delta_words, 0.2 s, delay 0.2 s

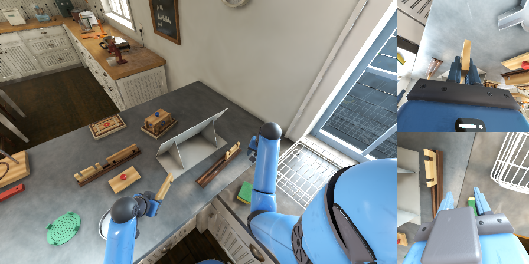R 277 660 479, 4 97 24, 89 7 -45, 50. L -176 709 271, 19 88 44, -93 1 38, 16. Base. Head -19 46. Camera 828, 0 72 69, 100 0 0

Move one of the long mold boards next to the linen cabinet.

R left 41 down 31 away 79 tipnear 5 cw 11 tipleft 5 L left 96 down 1 away 10 ccw 17 close 16 B500500500
